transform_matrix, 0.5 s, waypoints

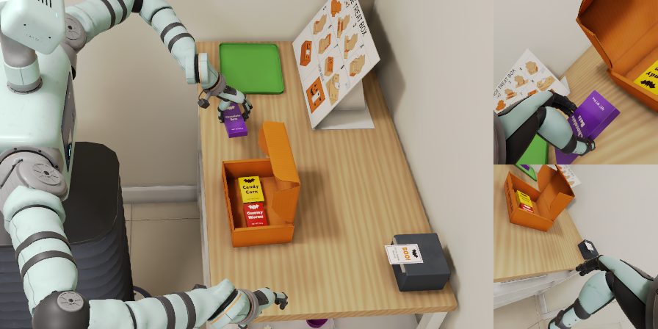R 473 -378 1012, 9 1 -100, 83 55 8, 81, tips 12 -10 103, 18 89 104, 4 90 106. L 467 249 979, 0 0 -100, -99 -14 0, 48, tips 13 -9 105, 17 -70 105, 3 -70 105. Base. Camera 312 -1031 2190, 11 67 -73, 99 -9 6
right matrix: -0.546 0.833 0.093 0.473 0.837 0.548 0.010 -0.378 -0.043 0.083 -0.996 1.012; gripper: 0.081; thumb: 0.012 -0.010 0.103; index: 0.018 0.089 0.104; middle: 0.004 0.090 0.106
left matrix: 0.145 -0.989 0.002 0.467 -0.989 -0.145 -0.002 0.249 0.003 -0.002 -1.000 0.979; gripper: 0.048; thumb: 0.013 -0.009 0.105; index: 0.017 -0.070 0.105; middle: 0.003 -0.070 0.105
base: 0.000 0.000 0.000

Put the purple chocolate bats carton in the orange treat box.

right matrix: -0.546 0.833 0.093 0.474 0.837 0.548 0.011 -0.379 -0.042 0.084 -0.996 1.011; thumb: 0.012 -0.010 0.104; index: 0.018 0.090 0.104
left matrix: 0.053 -0.999 -0.002 0.469 -0.999 -0.053 -0.010 0.071 0.010 0.003 -1.000 0.975; gripper: 0.034; thumb: 0.013 -0.017 0.104; index: 0.017 -0.065 0.105; middle: 0.003 -0.067 0.105
